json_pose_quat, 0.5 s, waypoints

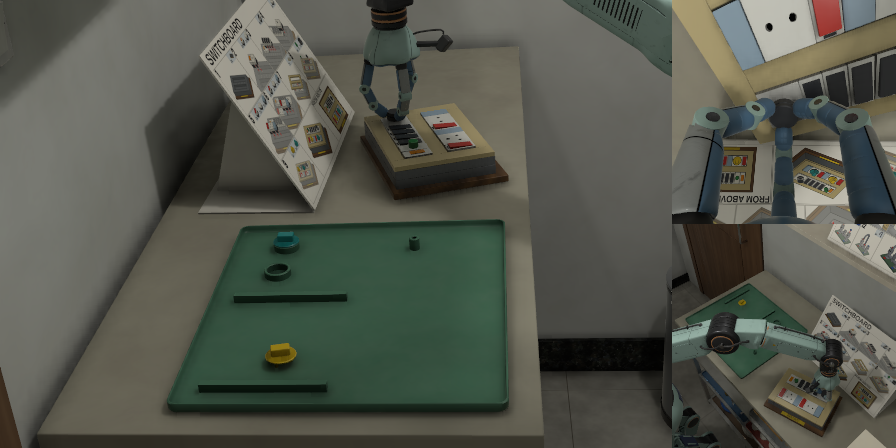R 470 -474 78, 1 -1 -100, 53 85 0, 21, tips 0 -18 146, 15 9 146, -17 10 146. Base. Camera 293 1327 770, 15 -88 -45, -99 -12 -9
{"arm": {"position": [0.470, -0.474, 0.078], "rotation": [0.004, 0.278, 0.961, -0.003], "gripper": 0.021, "thumb": [0.000, -0.018, 0.146], "index": [0.015, 0.009, 0.146], "middle": [-0.017, 0.010, 0.146]}, "base": [0.000, 0.000, 0.000]}

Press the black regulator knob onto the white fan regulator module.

{"arm": {"position": [0.470, -0.474, 0.066], "gripper": 0.006, "thumb": [0.000, 0.002, 0.136], "index": [-0.009, -0.005, 0.130], "middle": [0.008, -0.006, 0.129]}}
